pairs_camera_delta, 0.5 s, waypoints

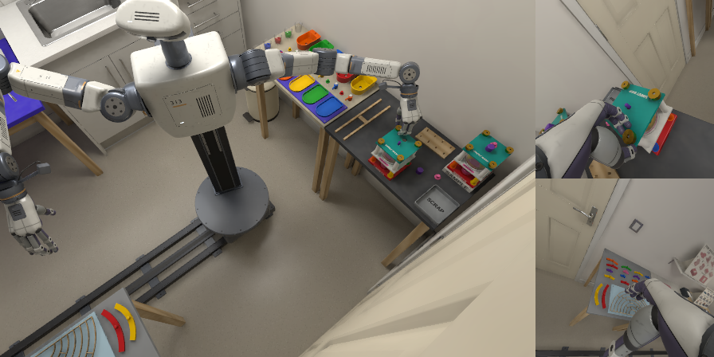R -620 150 950, 6 47 88, 30 83 -46, 96, tips 15 -12 123, 21 106 124, 4 106 125, -13 107 122, -28 104 102. L 535 -205 1335, 6 46 89, -17 -87 46, 26, tips 16 -25 125, 24 -68 126, 7 -64 125, -9 -42 57, -22 -41 52. Base. Camera 1276, -6 -47 -88

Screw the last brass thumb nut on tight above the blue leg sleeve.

R: position x=+0 y=+0 z=+0 | L: position x=-2 y=-3 z=+1 rotation rx=-3.1 ry=-25.2 rz=-48.2 grip=+7 thumb thumb_x=-1 thumb_y=+2 thumb_z=+0 index index_x=-1 index_y=-2 index_z=+0 middle middle_x=+0 middle_y=-6 middle_z=+1 ring ring_x=+0 ring_y=+1 ring_z=+7 little little_x=+1 little_y=+3 little_z=+7
